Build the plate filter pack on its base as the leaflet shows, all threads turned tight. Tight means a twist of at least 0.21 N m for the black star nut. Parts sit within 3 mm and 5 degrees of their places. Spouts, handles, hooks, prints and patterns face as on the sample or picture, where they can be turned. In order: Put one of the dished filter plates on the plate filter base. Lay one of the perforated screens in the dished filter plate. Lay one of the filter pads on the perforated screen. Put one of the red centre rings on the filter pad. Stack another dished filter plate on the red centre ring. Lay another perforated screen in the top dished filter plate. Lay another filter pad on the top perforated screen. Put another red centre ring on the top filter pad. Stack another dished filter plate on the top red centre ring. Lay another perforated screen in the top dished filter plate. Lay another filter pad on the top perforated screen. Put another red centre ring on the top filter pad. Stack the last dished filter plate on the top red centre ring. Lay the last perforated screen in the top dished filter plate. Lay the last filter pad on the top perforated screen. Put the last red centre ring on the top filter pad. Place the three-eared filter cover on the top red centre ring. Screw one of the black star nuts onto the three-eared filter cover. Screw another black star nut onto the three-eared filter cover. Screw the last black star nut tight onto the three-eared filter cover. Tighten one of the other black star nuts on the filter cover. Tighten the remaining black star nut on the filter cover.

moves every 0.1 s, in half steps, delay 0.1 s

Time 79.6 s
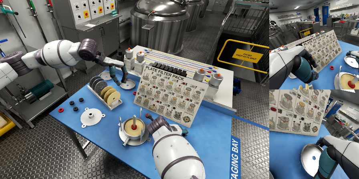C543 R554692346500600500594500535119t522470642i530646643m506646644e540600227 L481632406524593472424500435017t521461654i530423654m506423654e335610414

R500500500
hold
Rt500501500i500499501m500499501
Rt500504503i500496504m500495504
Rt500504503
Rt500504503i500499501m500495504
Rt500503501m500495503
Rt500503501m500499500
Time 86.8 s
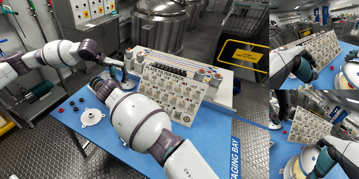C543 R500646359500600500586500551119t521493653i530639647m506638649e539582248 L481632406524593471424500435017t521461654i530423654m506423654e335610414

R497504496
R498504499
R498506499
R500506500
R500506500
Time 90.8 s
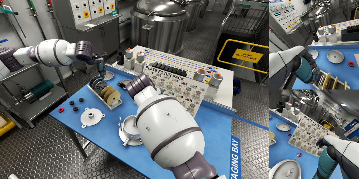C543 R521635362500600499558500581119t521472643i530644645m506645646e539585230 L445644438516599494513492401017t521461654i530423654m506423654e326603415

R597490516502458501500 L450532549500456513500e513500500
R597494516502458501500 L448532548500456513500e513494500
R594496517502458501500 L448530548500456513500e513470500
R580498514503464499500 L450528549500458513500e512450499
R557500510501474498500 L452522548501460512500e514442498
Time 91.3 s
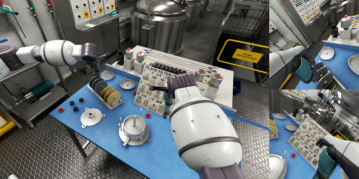C543 R545633366499600500524500597119t521472643i530644645m506645646e539587226 L432652450507600498550495414017t521461654i530423654m506423654e328601414

R533498505501484498500 L456514541502466510500e519448498
R514500503 L465506530503474508500e514466498
L481502517502484505500e510480498
L492502507
hold
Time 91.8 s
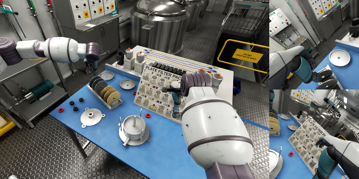C543 R551633367500600501515499599119t521472643i530644645m506645646e539588228 L423655458500600500569500428017t521461654i530423654m506423654e331591414

L500500500
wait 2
L500516500498500499500e503490499
L497534501e503488499
L497546501e504498500
L500546500e502512501
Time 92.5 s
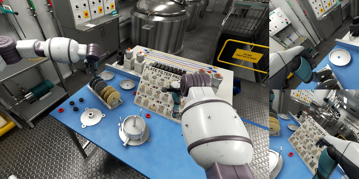C543 R551633367500600501515499599119t521472643i530644645m506645646e539588228 L423658458500600500569500428017t521461654i530423654m506423654e331589414

L502536501
L500526500
L498512499
L498504499
hold
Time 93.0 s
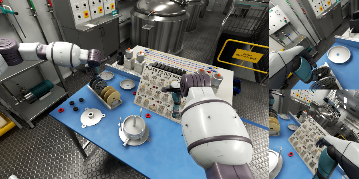C543 R551633367500600501515499599119t521472643i530644645m506645646e539588228 L423666458500600500569500428017t521461654i530423654m506423654e332592414

hold
R500500500
Lt500495499i500502500m500503500
Lt500493499i500504500m500505500
Lt500494500
Lt500496500i500504500m500505500
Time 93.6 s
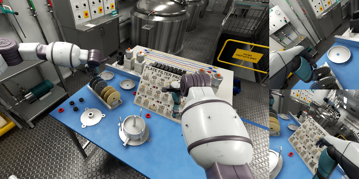C543 R551633367500600501515499599119t521472643i530644645m506645646e539588228 L423666458500600500569500428009t522456653i530426654m506427654e331592414

Lt500497500i500504500m500505500
Lt500496500i500504500m500505500
Lt500496500i500504500m500505500
Lt500501500i500505500m500501500
Li500505500m500500499
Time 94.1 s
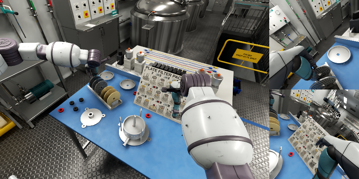C543 R551633367500600501515499599119t521472643i530644645m506645646e539588228 L423666458500600500569500428001t522453654i530431655m506432655e331592414

Lt500494498i500501499m500502499
Lt501486496i500504498m500505498
Lt502480494i499507497m500506498
L500490500t502481494i499510496m500507497
L500474500
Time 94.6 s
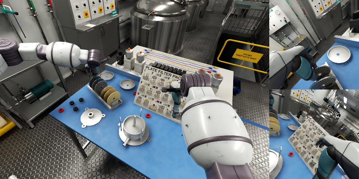C543 R551633367500600501515499599119t521472643i530644645m506645646e539588228 L423666458500600500569500427000t522451653i530433654m506433655e331592414

L500454500
L500438500e502460496
L501420498496500498500e495432491
L502400496491502496500e492424489
L506384487484502488500e482428487
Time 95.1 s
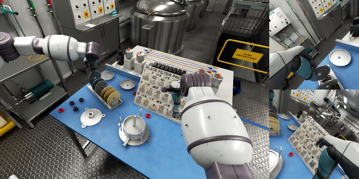C543 R551633367500600501515499599119t521472643i530644645m506645646e539588228 L423652458501600498569498427000t521451653i529432654m505433655e331584413

L514384476474504481500e478430485
L528392460467504475500e485442486
L541408442466506474500
L557428428464506474500
L567450417464506474500
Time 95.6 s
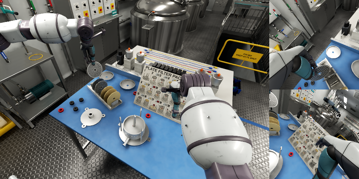C543 R551633367500600501515499599119t521472643i530644645m506645646e539588228 L430626448518595475563469429000t521451653i529432654m505433655e327570410

L572474411463506475500e518518504
L575490410463506475500e520524505
L578500409464504474500e519534507
L577516406462504473500e522550510
L576522408462504473500e522556510
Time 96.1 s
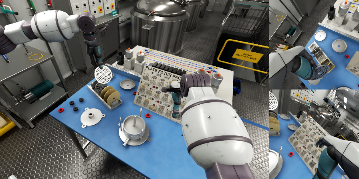C543 R551633367500600501515499599119t521472643i530644645m506645646e539588228 L449620424536578448550437440000t522451653i529432654m505433655e332574411

L574530411464506474500t501483494m501507497e523572511
L574534411464506474500e526582510
L575542410464506474500
L578546409464504474500
L578552409464504474500
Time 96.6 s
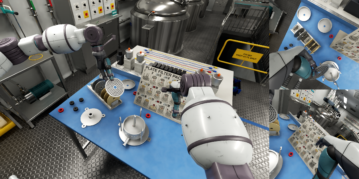C543 R551633367500600501515499599119t521472643i530644645m506645646e539588228 L469626401547549427531413461000t522451653i529432654m506434655e338590414

L577556410462504473500e529600496
L576560412462504473500e533604492
L572564415464504474500e536606486
L567566421466504474500e538610481
L557556437471502477500e530594479
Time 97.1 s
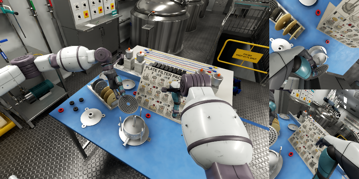C543 R551633367500600501515499599119t521472643i530644645m506645646e539588228 L488639379551515415509401488000t522451653i529432654m506434655e348614412

L538548458480500486500
L519534478490500493500
L506524492
L500516496
L499510497
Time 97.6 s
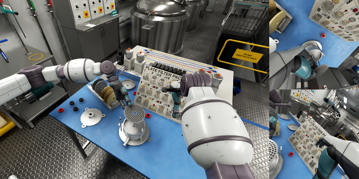C543 R551633367500600501515499599119t521472643i530644645m506645646e539588228 L495647372550500414500400500000t522451653i529432654m506434654e353628409

L500504500498500499500
hold
hold
hold
L499508497
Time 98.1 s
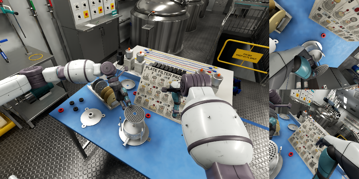C543 R551633367500600501515499599119t521472643i530644645m506645646e539588228 L495648372550500414500400500000t522451653i529432654m506434654e352629409

L500516496
L501522498
L502518501
L500518500t500483494m501507496
L500514500
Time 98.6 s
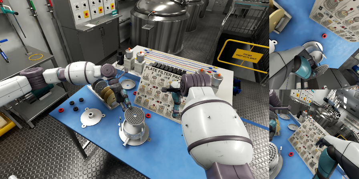C543 R551633367500600501515499599119t521472643i530644645m506645646e539588228 L495652371550500414500400500000t522451653i529432654m506434654e352631408

L500508500
L500502500
hold
hold
hold
L500500500505500503500
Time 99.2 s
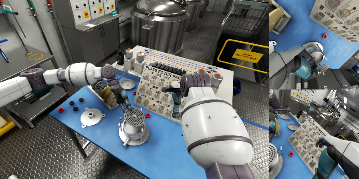C543 R551633367500600501515499599119t521472643i530644645m506645646e539588228 L495654371550500414500400500000t522451653i529432654m506434654e352632408

L501502498513498506500
L502504496522498510500
L501510494528500516500
L503512495533500518500
L503518495535500519500e530428506
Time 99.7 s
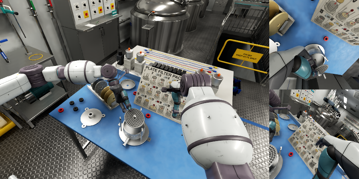C543 R551633367500600501515499599119t521472643i530644645m506645646e539588228 L495655371550514415507401488000t522451653i529432654m506434654e354625409

L502522496534500521500
L502524496534500521500
L503524495536500522500
L503524495537500520500
L504524495535500519500
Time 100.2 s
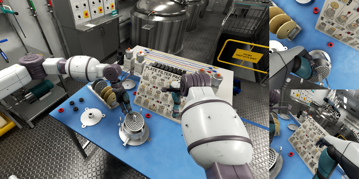C543 R551633367500600501515499599119t521472643i530644645m506645646e539588228 L495662370545546424523411460000t522451653i529432654m506434654e362610409

L503526495532500520500
L503520495525500517500
L502514496519498511500
L501508498511500505500
hold
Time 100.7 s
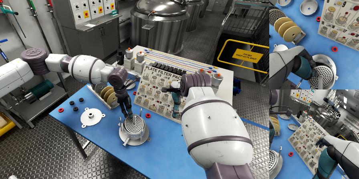C543 R551633367500600501515499599119t521472643i530644645m506645646e539588228 L495668370537569438535428441000t521450653i529431655m506433655e372600406

L500502500502500501500
hold
L502502501
Lt500492497i500506498m500504498
L499504502t501500500i500501500m500501500
L495504511t500501500i500499500m500499500e495494502
